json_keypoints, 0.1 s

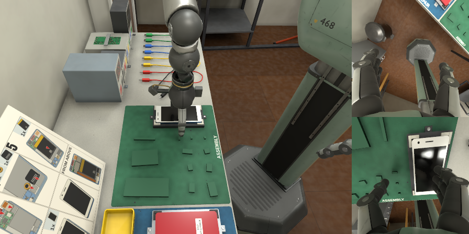R 447 -209 58, -1 -1 -100, -53 -85 1, 99, tips 0 -58 145, 23 58 148, 0 58 148, -23 58 148. L 367 222 255, 0 0 -100, 0 -100 0, 126, tips 0 76 145, 23 -74 147, 0 -74 147, -23 -74 147. Base. Camera 744 168 625, -38 -52 -76, -82 56 3
{"right": {"points": [448.7, -208.3, 177.7, 478.9, -158.9, 57.0, 415.5, -259.1, 58.4], "thumb": [0.0, -58.4, 145.5], "index": [23.0, 58.2, 147.7], "middle": [0.0, 57.9, 147.6], "ring": [-23.0, 58.3, 147.6]}, "left": {"points": [367.2, 221.5, 374.9, 367.0, 148.6, 254.9, 366.9, 294.7, 255.0], "thumb": [0.0, 75.7, 144.9], "index": [23.0, -74.0, 146.6], "middle": [0.0, -74.0, 146.6], "ring": [-23.0, -74.0, 146.6]}, "base": [0.0, 0.0, 0.000]}

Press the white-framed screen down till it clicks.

{"right": {"points": [436.0, -211.7, 216.6, 467.0, -161.3, 96.3, 403.1, -262.4, 96.9], "thumb": [0.0, -59.4, 145.3], "index": [23.0, 57.8, 147.0], "middle": [0.0, 58.6, 146.8], "ring": [-23.0, 58.6, 146.7]}, "left": {"points": [366.8, 222.5, 374.7, 366.6, 149.5, 254.7, 366.4, 295.6, 254.7]}, "base": [-0.2, 0.2, 0.001]}
